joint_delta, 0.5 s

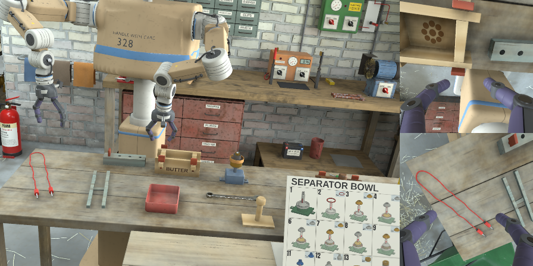R joints 101 39 -120 107 -60 4 83, 370 -262 200, 0 10 -100, 29 95 9, 93, tips 0 -55 146, 0 55 146. L joints 76 15 -112 115 -66 -10 -67, 189 124 116, -24 -7 -97, 27 -96 0, 53, tips 0 35 146, 0 -34 147. Torso joints 664. Base. Camera 1764 449 812, -92 -10 -38, -14 99 9

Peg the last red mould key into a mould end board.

R500500500500500500500501t500499500i500500500 L465418593456507399948501t500501500i500499500 B500500500
